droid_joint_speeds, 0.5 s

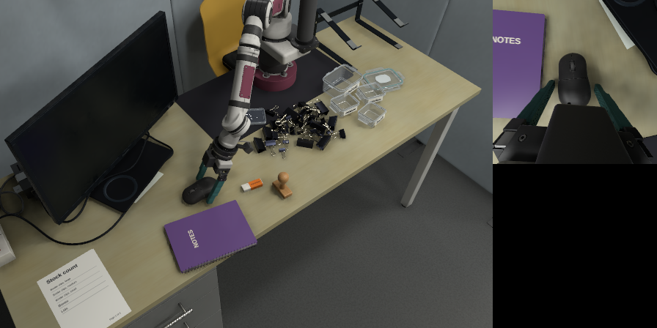R joints -39 60 75 -45 41 70, 479 289 18, 40 -10 -91, -25 -97 0, 80. Camera 840 975 1037, -38 -52 -77, -80 60 0

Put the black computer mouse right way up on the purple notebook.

[0.03, -0.05, 0.11, 0.06, -0.21, -0.23, 0.00]
